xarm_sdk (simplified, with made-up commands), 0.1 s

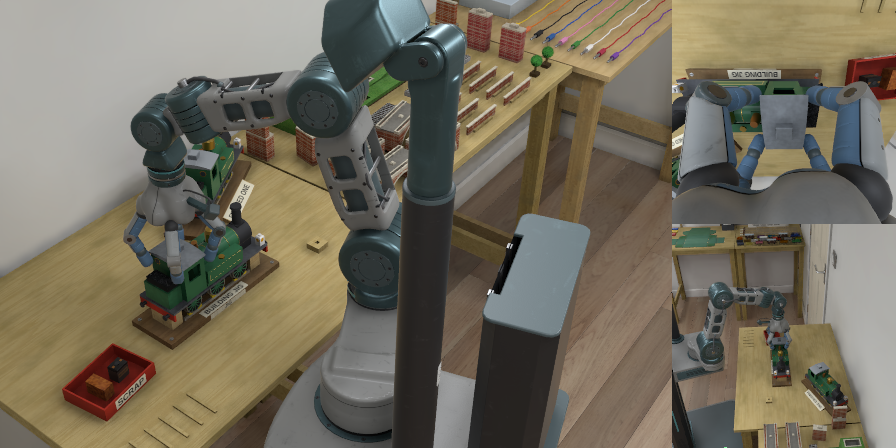R 455 -137 134, 1 1 -100, 87 49 1, 84, tips 0 -52 157, 51 0 157, 0 51 157, -51 0 157. Base. Camera -258 888 1121, 30 -74 -60, -93 -37 -1
arm.set_servo_cartesian([454.9, -137.3, 133.5, 179.5, -0.2, 119.3])
arm.set_gripper_position(445)
arm.move_thumb(0.0, -51.9, 157.1)
arm.move_index(51.1, 0.0, 157.2)
arm.move_middle(0.0, 51.1, 157.5)
arm.move_ring(-51.1, 0.0, 157.3)
base.move(0.0, 0.0, 0.0)

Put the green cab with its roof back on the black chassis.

arm.set_servo_cartesian([450.1, -136.1, 165.9, 179.5, -0.2, 119.3])
arm.set_gripper_position(523)
arm.move_thumb(0.0, -58.4, 157.0)
arm.move_index(59.5, 0.0, 157.1)
arm.move_middle(0.0, 59.5, 157.4)
arm.move_ring(-59.1, 0.0, 157.3)
base.move(-0.1, 0.0, 0.0)
